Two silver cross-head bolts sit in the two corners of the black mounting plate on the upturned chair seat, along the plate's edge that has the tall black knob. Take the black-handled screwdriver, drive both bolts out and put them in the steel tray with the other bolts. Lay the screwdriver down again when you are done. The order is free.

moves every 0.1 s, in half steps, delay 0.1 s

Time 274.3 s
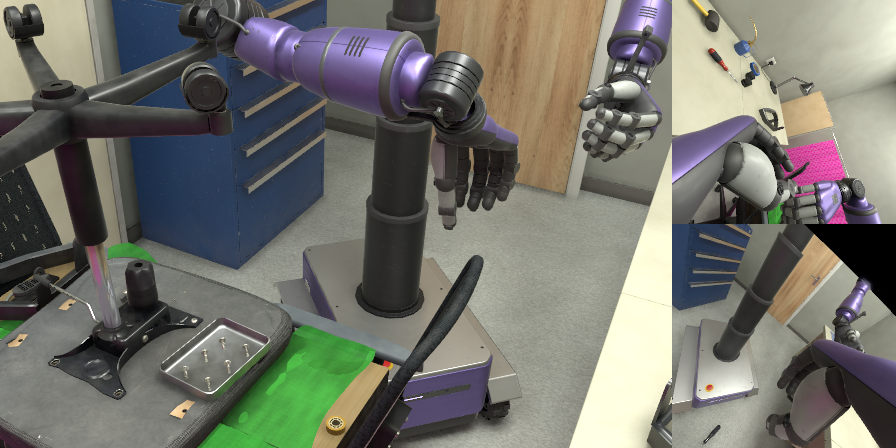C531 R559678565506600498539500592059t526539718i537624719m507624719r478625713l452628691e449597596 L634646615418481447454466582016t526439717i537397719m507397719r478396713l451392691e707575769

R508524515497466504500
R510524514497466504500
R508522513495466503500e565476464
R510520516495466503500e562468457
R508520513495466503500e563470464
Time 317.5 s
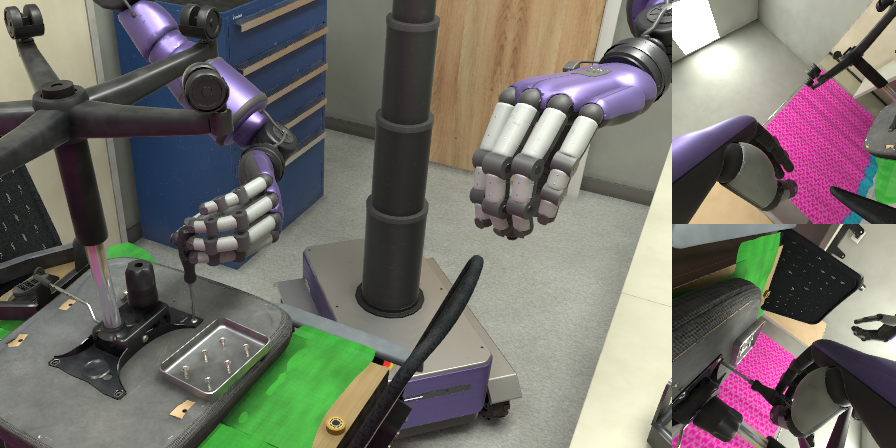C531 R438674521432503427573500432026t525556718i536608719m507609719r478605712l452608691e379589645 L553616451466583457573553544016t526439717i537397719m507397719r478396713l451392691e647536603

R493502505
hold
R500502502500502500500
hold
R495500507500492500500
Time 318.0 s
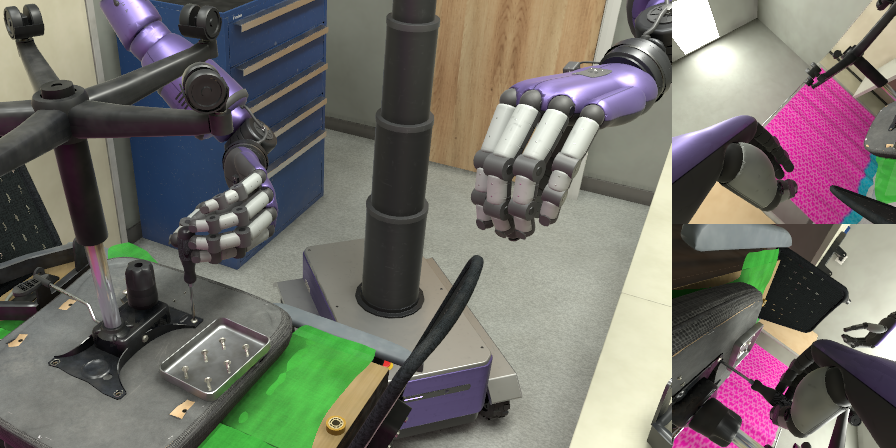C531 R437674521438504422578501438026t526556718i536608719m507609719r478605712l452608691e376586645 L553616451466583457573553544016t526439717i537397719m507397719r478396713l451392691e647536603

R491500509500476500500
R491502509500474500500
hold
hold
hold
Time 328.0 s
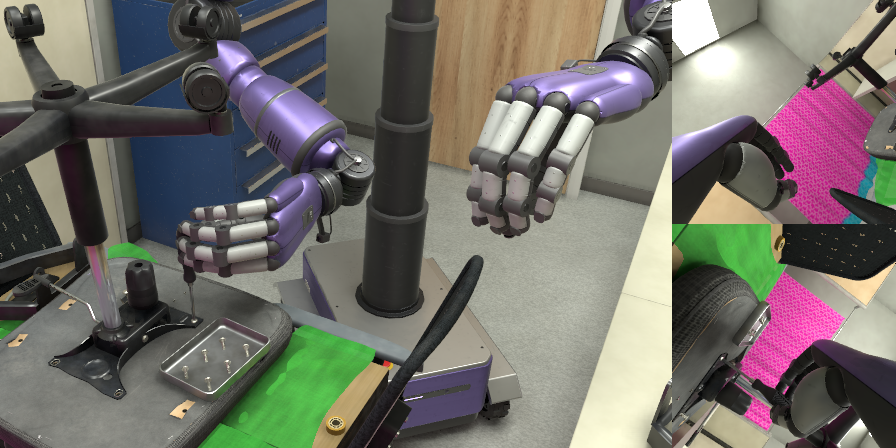C531 R438674521401504486514500401026t526557717i536609719m507609719r478605712l452608691e427612639 L553616451467584456573552544016t526439717i537397719m507397719r478396713l451392691e646536603

hold
R497500508500488500500
R496500512500476500500
R496502512500480500500
hold
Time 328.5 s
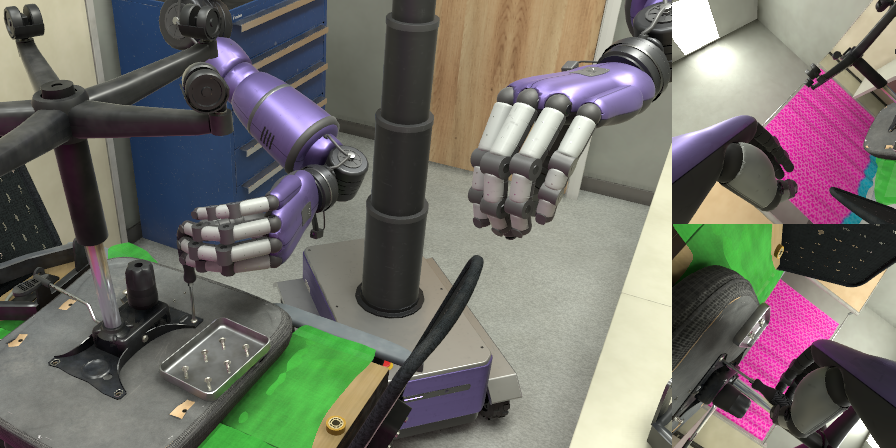C531 R438674521403504476524500403026t526557717i536610720m507609720r478605712l452608691e419611642 L552615451466583456573553544016t526439717i537397719m507397719r478396713l451392691e646536603

hold
hold
R499500506500490498500t503524493i500482494m501489495
R496500510500480498500
R496502510500482500500
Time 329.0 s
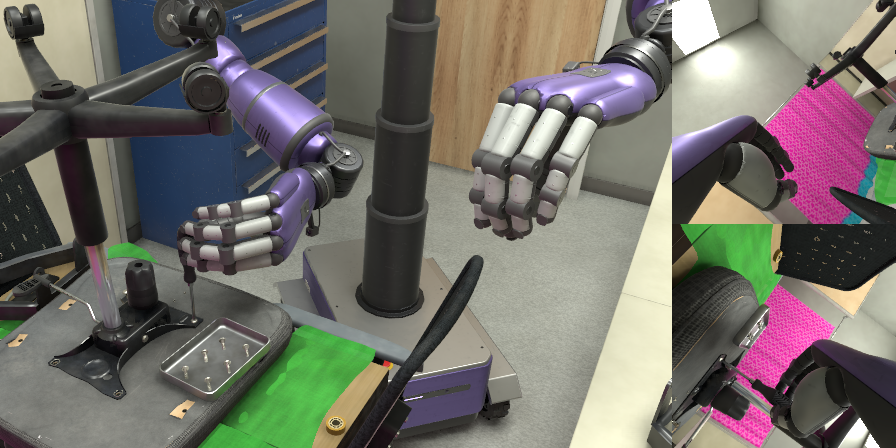C531 R438674521405504471529500404026t526558717i537609720m507610720r478605712l452608691e415609644 L552616451466583457573553544016t526439717i537397719m507397719r478396713l451392691e646536603

hold
hold
R500504502502500500500
hold
R499502504502502500500
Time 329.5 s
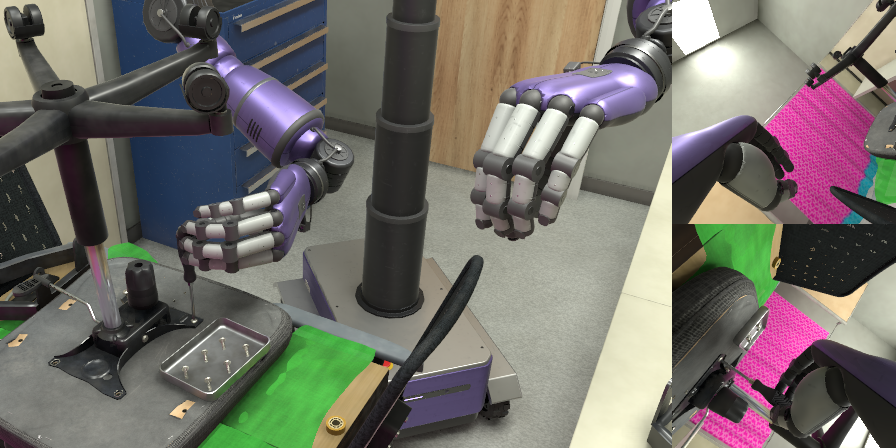C531 R438674521406504467533500406026t526557717i537609719m507609719r478605712l452608691e412609645 L553616451466583457573553544016t526439717i537397719m507397719r478396713l451392691e647536603

R500502498500514500500
R503502494500524500500
R505502497502520498500
hold
hold
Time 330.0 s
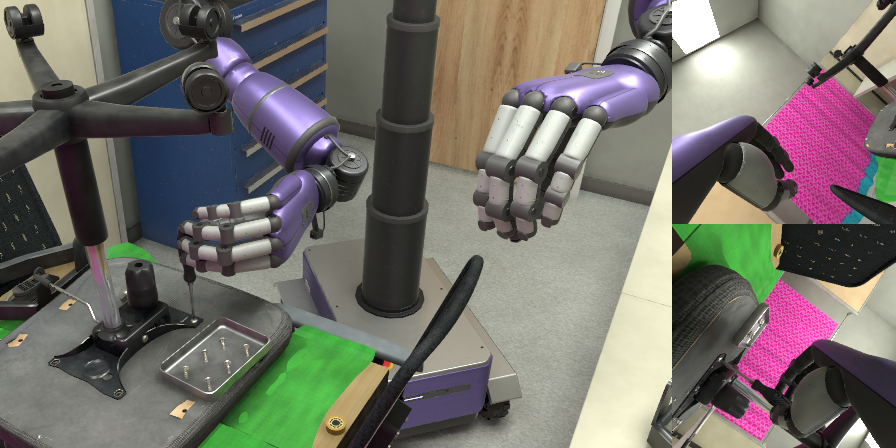C531 R438674520402504480520500402026t526556717i537609719m507609719r478605712l452608691e422611642 L553616451466583457573553544016t526439717i537397719m507397719r478396713l451392691e647536603

hold
R500504498500512500500
R503504492500524500500
R505502495502520500500
R502502502
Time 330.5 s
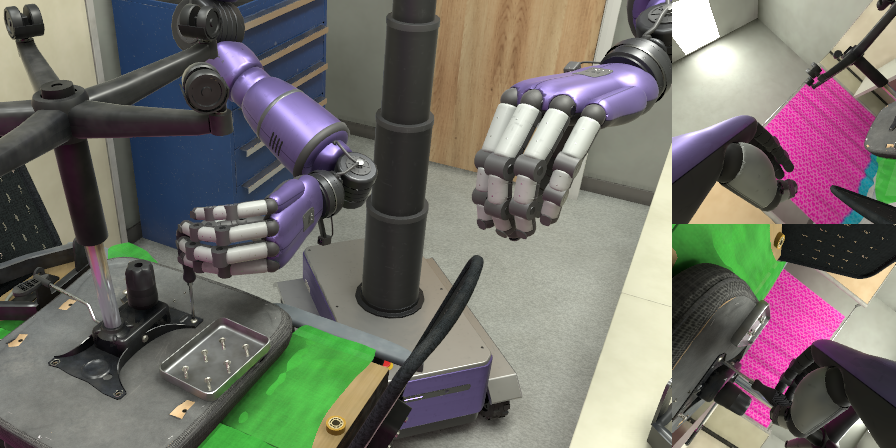C531 R438674520400503491509500400026t526556717i537608719m507609719r478605712l452608691e431613638 L554616451466583456573553544016t526439717i537397719m507397719r478396713l451392691e647536603

hold
hold
R500502498500510498500
R503504494500520498500
R503502494502516498500
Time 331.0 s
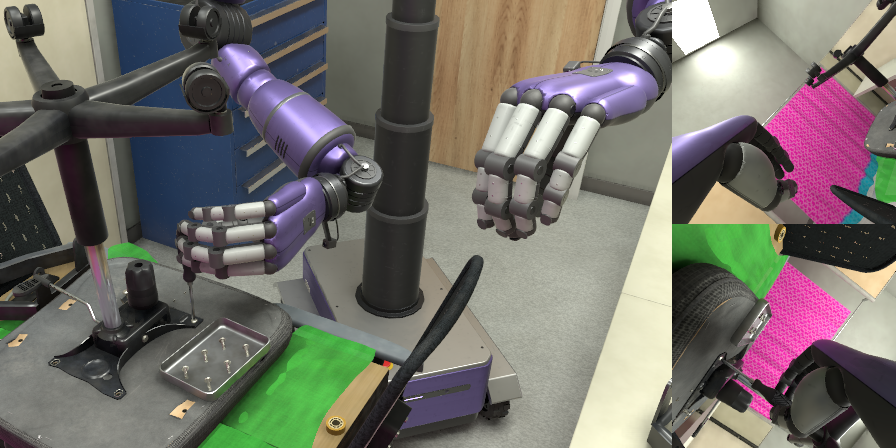C531 R438674520400504499501499400026t526556717i537608719m507609719r478605712l452608691e436613635 L553616451466583456573553544016t526439717i537397719m507397719r478396713l451392691e647536603

hold
hold
hold
R499494504500500500500
R501486504500498500500e503496480
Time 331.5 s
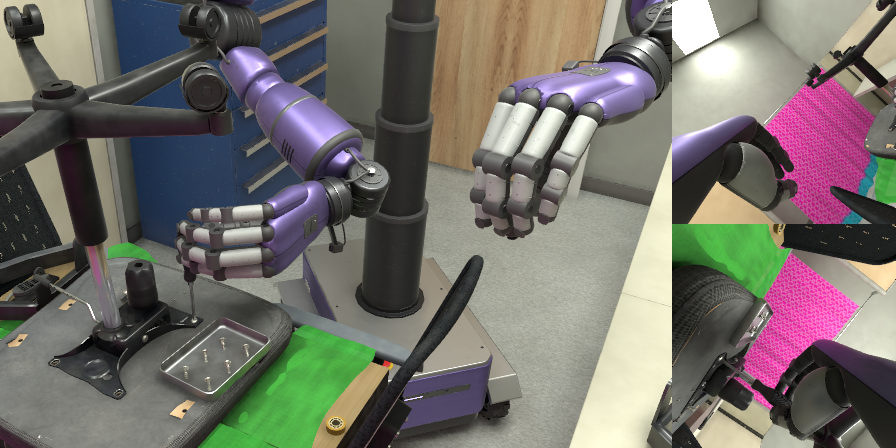C531 R438674520400504501499500400026t527556717i537608719m507609719r478605712l452608691e438613634 L553616451466583456573552544016t526439717i537397719m507397719r478396713l451392691e647536603

R499488506500484500500
R495492507500470498500
R492496513500462500500
R494496513500460502500
R493500515500462502500
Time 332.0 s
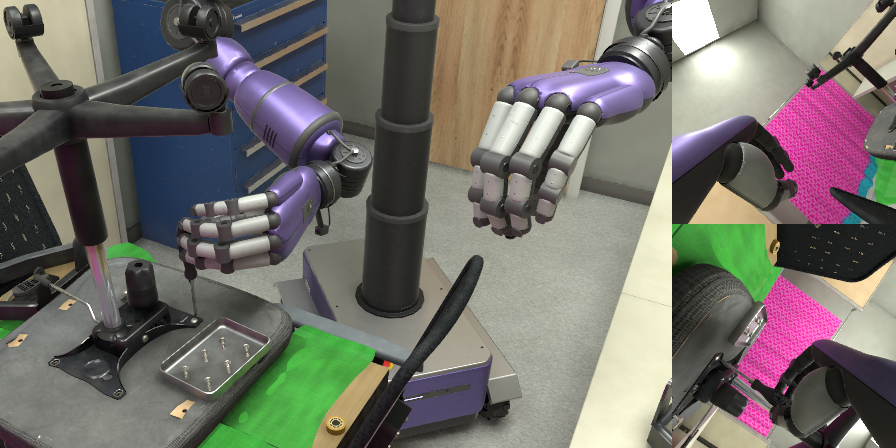C531 R438672520403506475525501403026t527556717i537608719m507609719r478605712l452608691e417610642 L552615451466583457573552544016t526439717i537397719m507397719r478396713l451392691e646536603

R492500513498462502500
R492498515498462502500
R490498515498462502500
R490498513500462502500
R488498510500462502500
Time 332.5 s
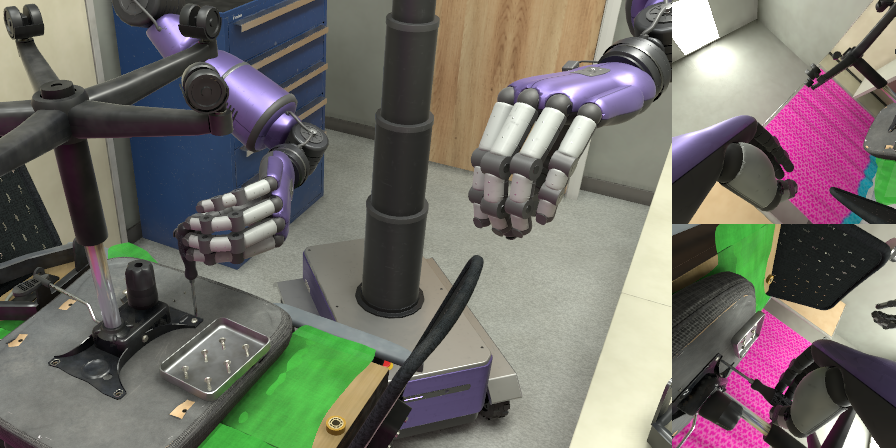C531 R438672521418506442558501418026t527556717i537608719m507609719r478605712l452608691e391598648 L552615451466583457573553544016t526439717i537397719m507397719r478396713l451392691e647536603

R488498510498464502500
R488500510498462502500t503526492e437446474
R486500510500462502500
R485498508500462500500
R487498506500462500500
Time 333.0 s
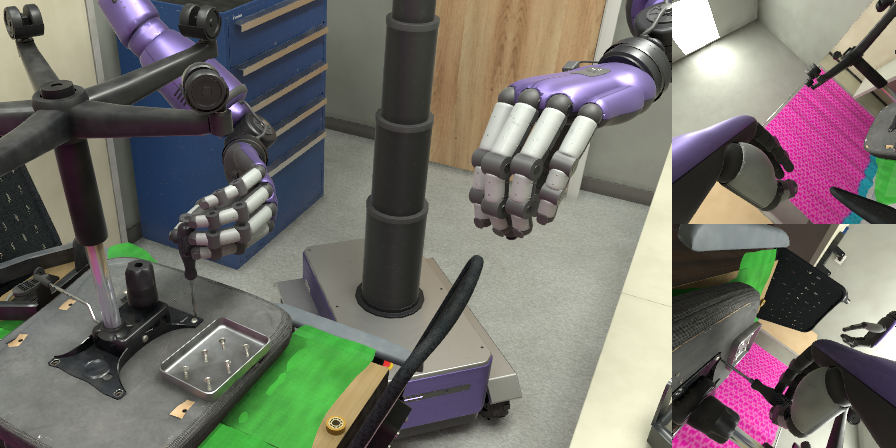C531 R437672522444505417583501444026t527556717i537608719m507609719r478605712l452608691e371581644 L552616451466583457573553544016t526439717i537397719m507397719r478396713l451392691e647536603

R487498506500462500500
R485498506500462500500
R483498503500462502500
R484498501500464502500
R486498502500464500500
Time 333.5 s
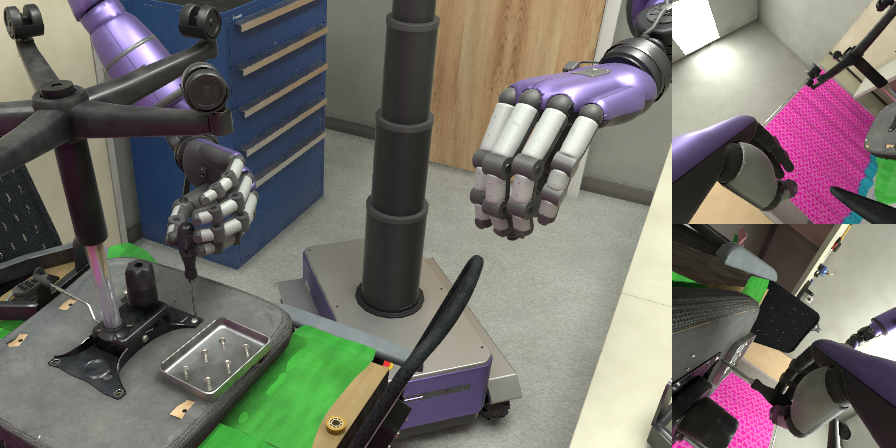C531 R436672522477505403597501477026t527556717i537608719m507609719r478605712l452608691e359565637 L553616451466583456573553544016t526439717i537397719m507397719r478396713l451392691e647536603

R486498502500462500500
R484500499500464502500
R488504498500478502500
R496506499
hold
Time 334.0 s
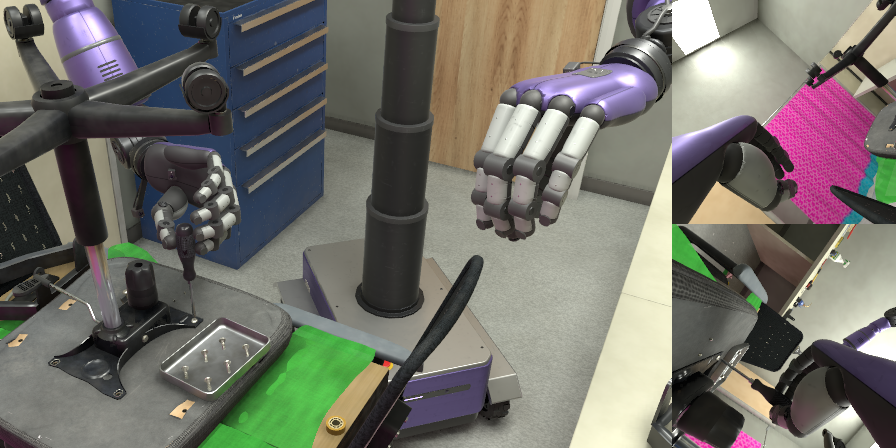C531 R435673522502504400600501502026t527556717i537608719m507609719r478604712l452608691e356558631 L553616451466583456573553544016t526439717i537397719m507397719r478396713l451392691e647536603

hold
R500498502
hold
hold
R498498502
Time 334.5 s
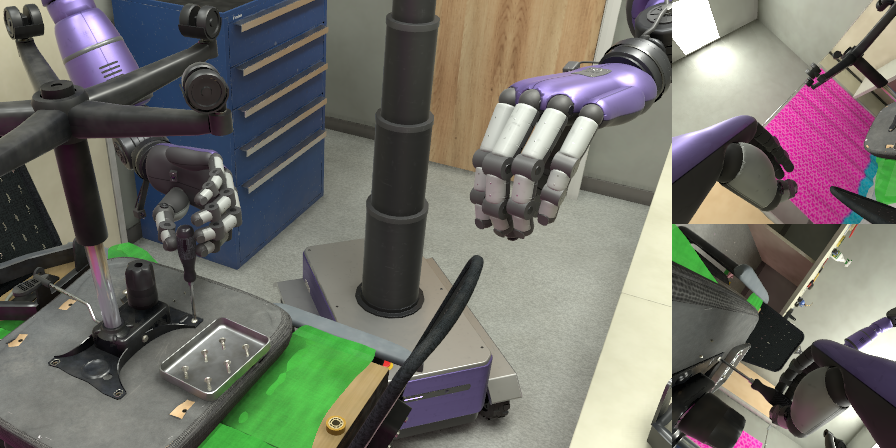C531 R435673522500504400600501501026t527556717i537608719m507609719r478605712l452608691e357559631 L552616451466583457573553544016t526439717i537397719m507397719r478396713l451392691e647536603

R495498503
R495500503
hold
R500498502
hold
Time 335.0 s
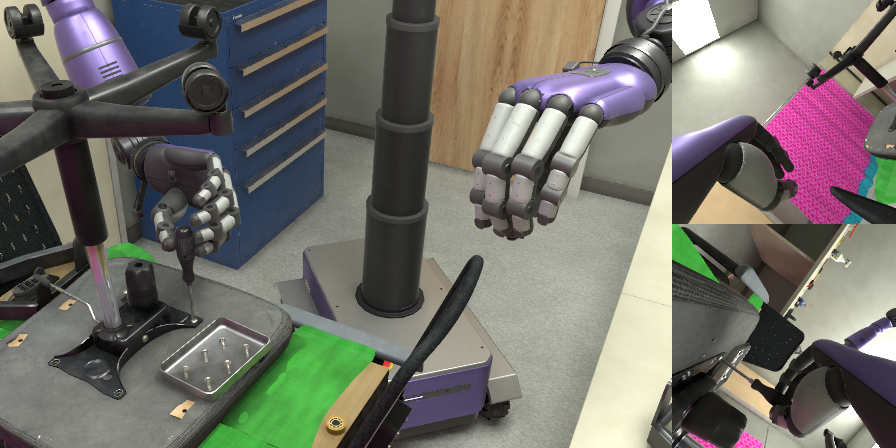C531 R434674522501504400600501501026t527556717i537608719m507609719r478605712l452608691e357559631 L552616451466583457573553544016t526439717i537397719m507397719r478396713l451392691e647536603

hold
hold
hold
R502502502
R502504502
R501504504
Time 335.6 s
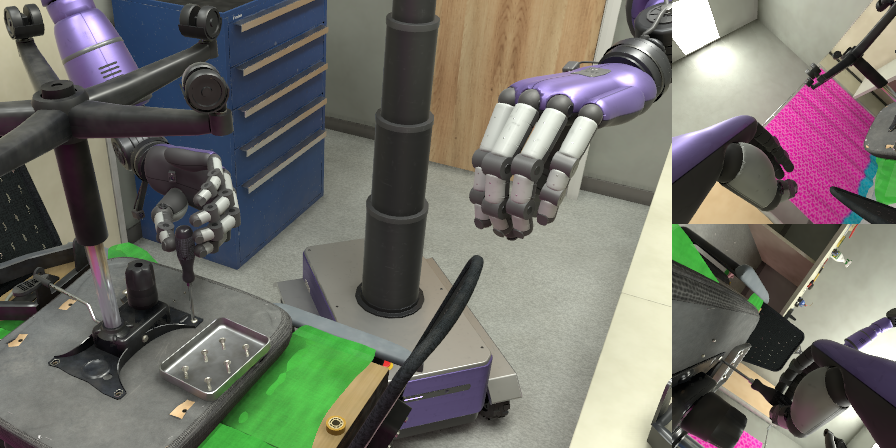C531 R435674522501504400600501501026t526556717i537608719m507609719r478605712l452608691e357559631 L552616451466583457573553544016t526439717i537397719m507397719r478396713l451392691e647536603

hold
hold
R497502504502500500500
hold
hold
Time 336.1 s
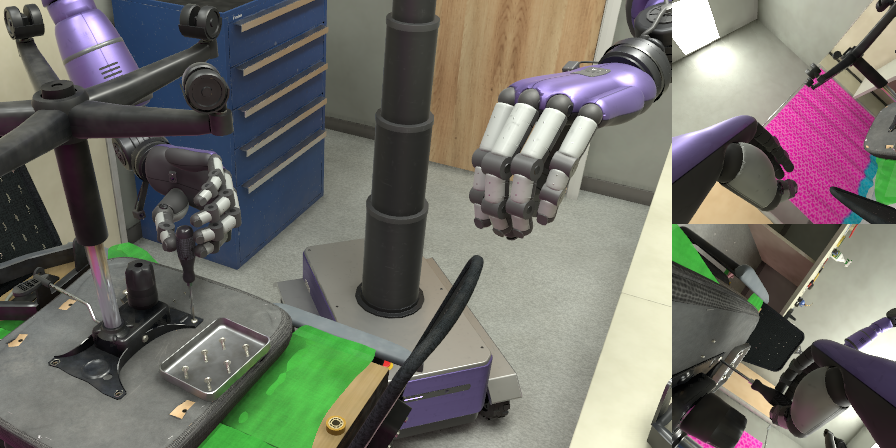C531 R435674522500505400600501500026t526556717i537608719m507609719r478605712l452608691e357559631 L552616451466583457573553544016t526439717i537397719m507397719r478396713l451392691e646536603

R499500504
R500496502
R500496502
hold
hold
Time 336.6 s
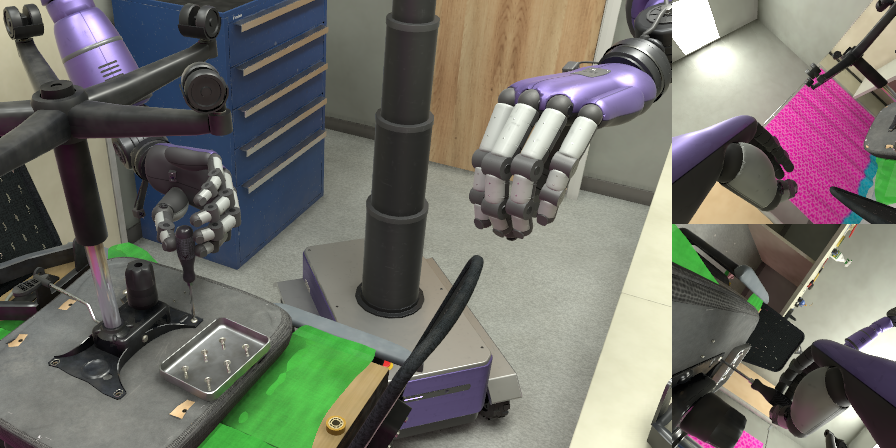C531 R435674522500505400600501501026t527556717i537608719m507609719r478605712l452608691e356558631 L552616451466583457573553544016t526439717i537397719m507397719r478396713l451392691e647536603

hold
hold
R500498500
R500500500
R502504502
hold
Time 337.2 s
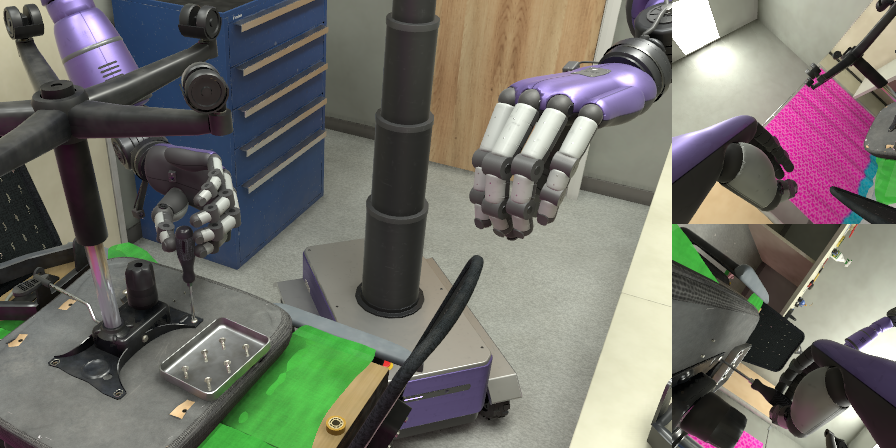C531 R435674521501505400600501501026t527556717i537608719m507609719r478605712l452608691e357559631 L552616451466583457573553544016t526439717i537397719m507397719r478396713l451392691e647536603

hold
hold
R500498502
R499494504
R497494504
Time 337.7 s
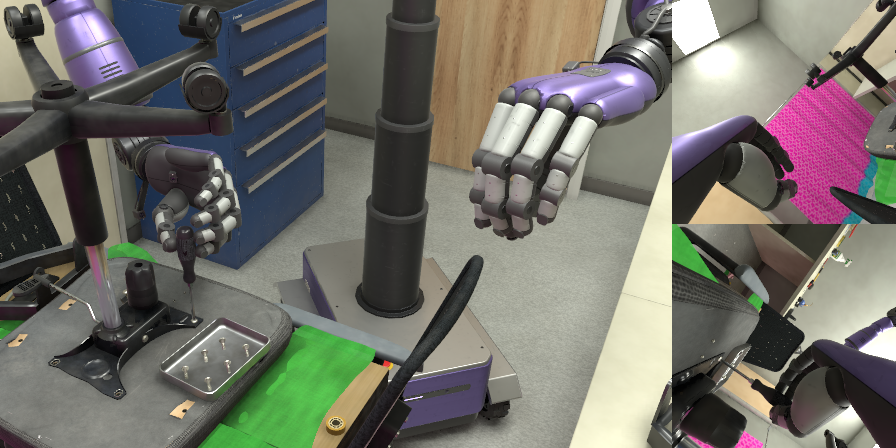C531 R435674522500505400600501500026t527556717i537608719m507609719r478605712l452608691e356558631 L552616451466583457573553544016t526439717i537397719m507397719r478396713l451392691e647536603

R497496504
hold
hold
R500502502
R500506502
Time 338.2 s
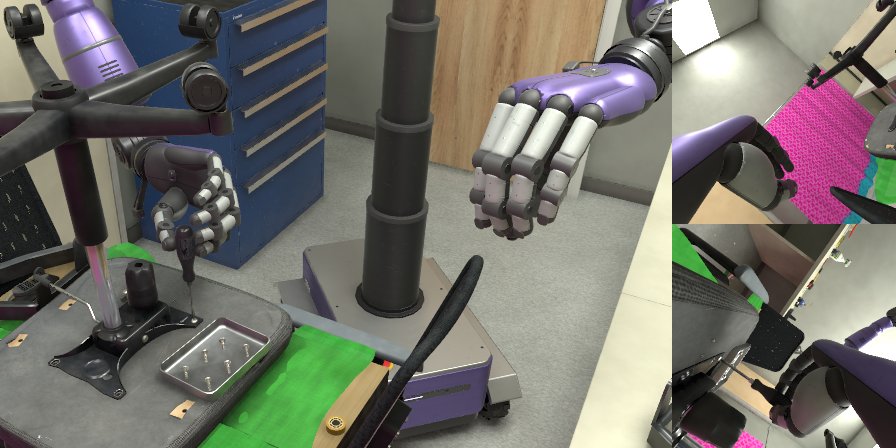C531 R434674522501505400600501501026t527556717i537608719m507609719r478605712l452608691e356558631 L552616451466583457573553544016t526439717i537397719m507397719r478396713l451392691e647536603

hold
hold
hold
R497498504
R499494504
hold
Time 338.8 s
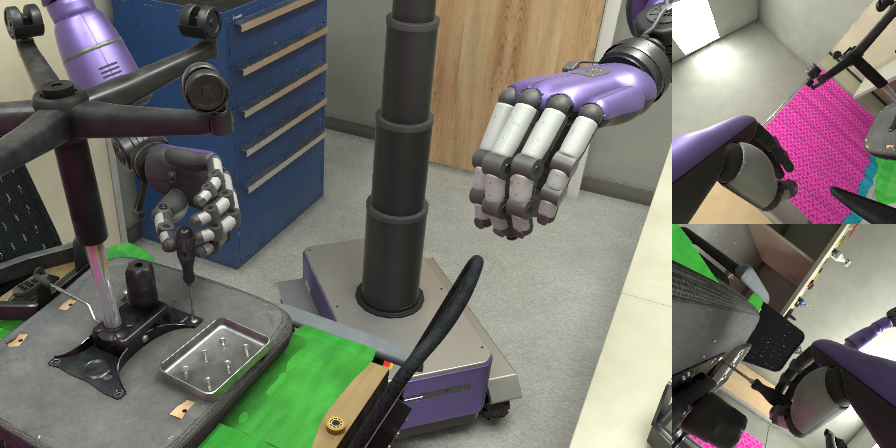C531 R434674522500505400600501500026t527556717i537608719m507609719r478604712l452608691e356558631 L552616451466583457573553544016t526439717i537397719m507397719r478396713l451392691e647536603

R502496502
hold
hold
hold
R500502502
R500504502
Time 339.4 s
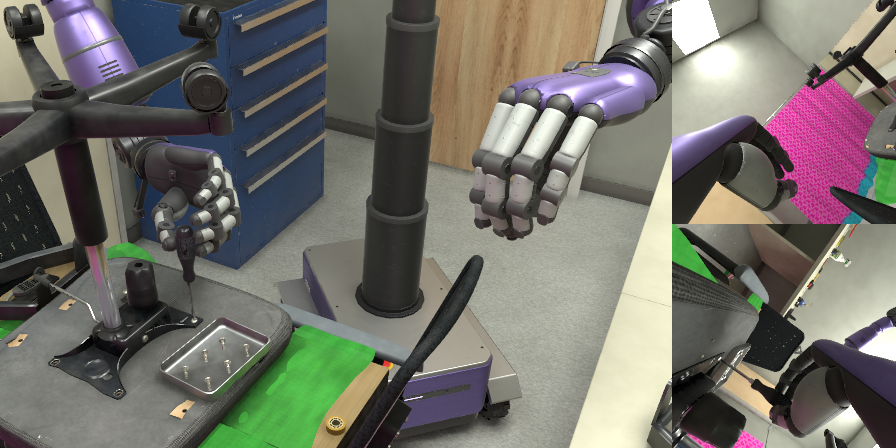C531 R435673522500505400600501501026t527556717i537608719m507609719r478605712l452608691e356558631 L552616451466583457573553544016t526439717i537397719m507397719r478396713l451392691e647536603

R500504502
hold
hold
R506500503500514500500
R510502504500526500500
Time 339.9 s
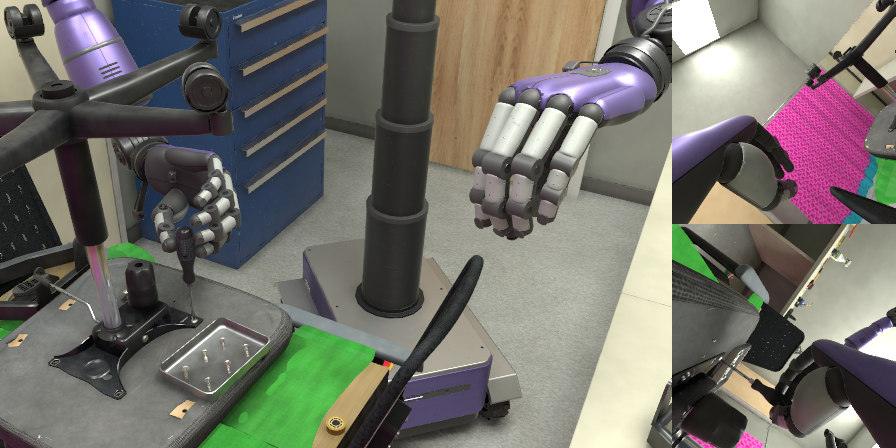C531 R434674521499505400600501500026t527556717i537608719m507609719r478604712l452608691e357560632 L552616451466583457573553544016t526439717i537397719m507397719r478396713l451392691e647536603

R509502508500520500500
hold
R497502506500500500500
hold
hold
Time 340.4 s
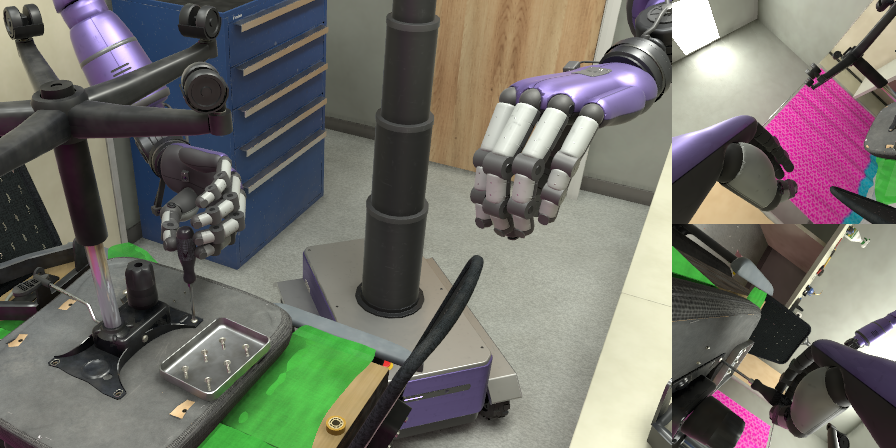C531 R435674522488505401599501488026t527556717i537608719m507609719r478604712l452608691e358563635 L552616451466583457573553544016t526439717i537397719m507397719r478396713l451392691e646536603

hold
hold
R498502502
R498506502
R498508502500498500500
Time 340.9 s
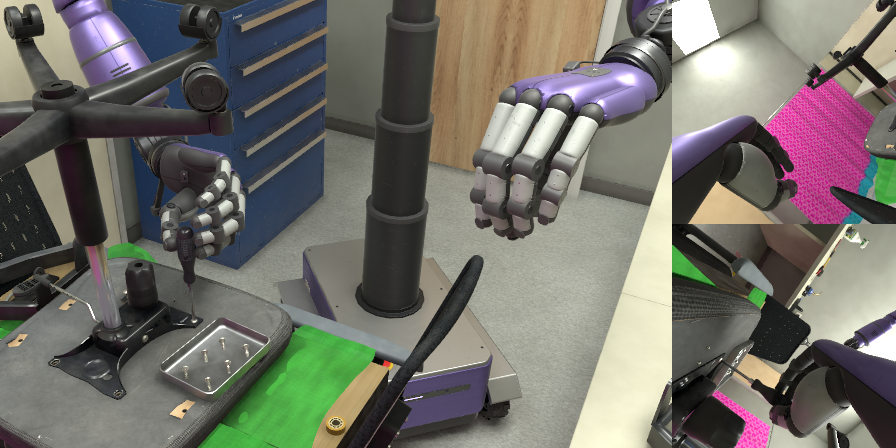C531 R435674522488504401599501488026t527556717i537608719m507609719r478604712l452608691e358563635 L552615451466583457573553544016t526439717i537397719m507397719r478396713l451392691e646536603

R497510504
R497510504502498500500
hold
Rt505526492i499483494
hold
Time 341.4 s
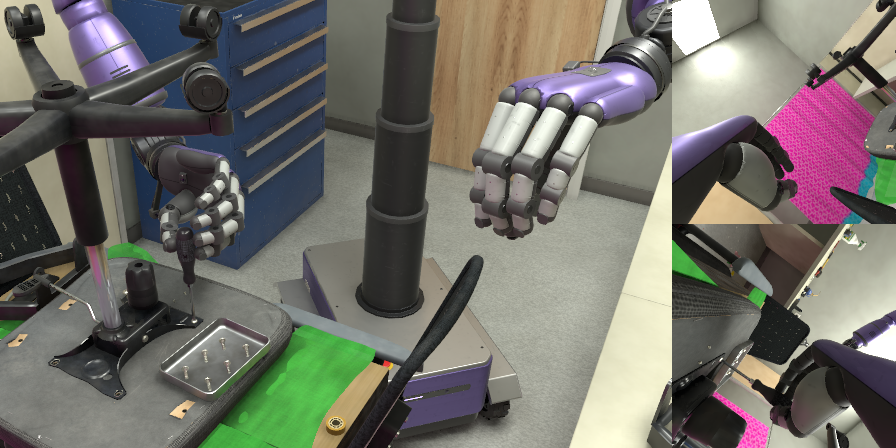C531 R435675521490504401599500490026t526556717i537608719m507609719r478604712l452608691e359563634 L552615451466583457573553544016t526439717i537397719m507397719r478396713l451392691e646536603

R497510506502498502500
R495510505502488502500
R491510505502478502500
R491510503502482500500
hold
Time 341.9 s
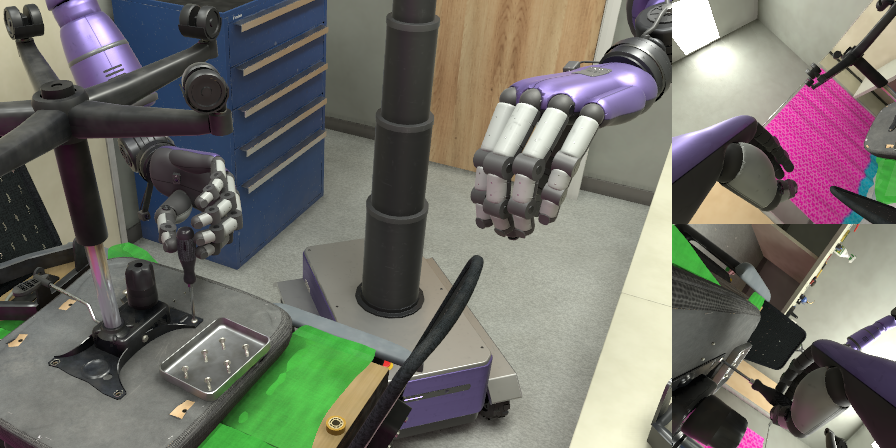C531 R435675521500504400600500500026t526557717i536608719m507609719r478604712l452608691e358560631 L553615451466583456573553544016t526439717i537397719m507397719r478396713l451392691e647536603

hold
hold
hold
R492512509502490502500
R488514510502482502500
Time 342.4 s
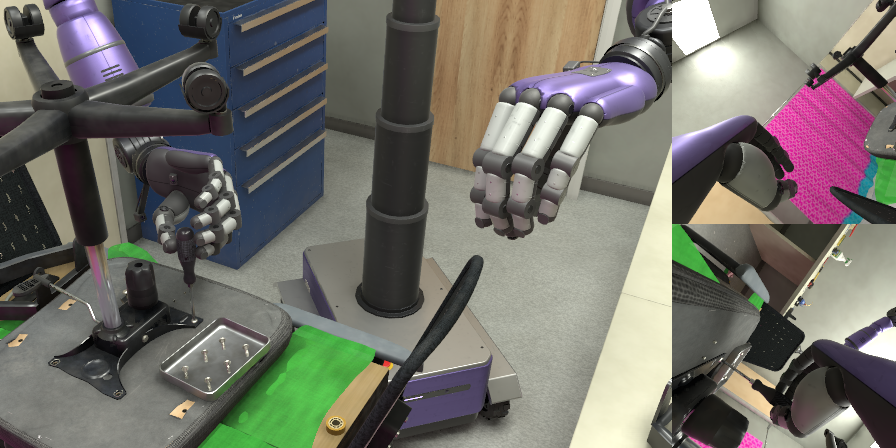C531 R435675521502504400600500502026t525557717i536609719m507609719r478605712l452608691e358560631 L552615451466583456573553544016t526439717i537397719m507397719r478396713l451392691e647536603

R489514508502484502500t504528491i499485496m500492497
hold
hold
hold
hold
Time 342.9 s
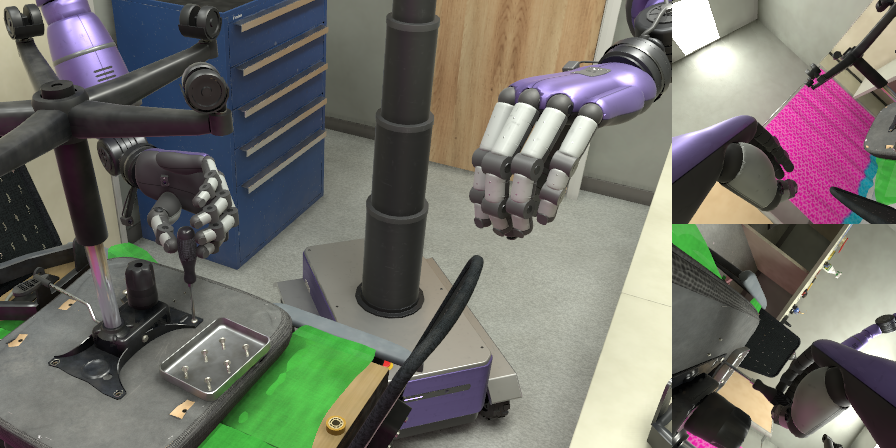C531 R434675522509504400600501509026t524559717i536611720m506611720r478604712l452608691e357559629 L552615451466583456573553544016t526439717i537397719m507397719r478396713l451392691e646536603

R495512505502490500500
R491512505502482500500
R491512503502484502500
hold
R499510506
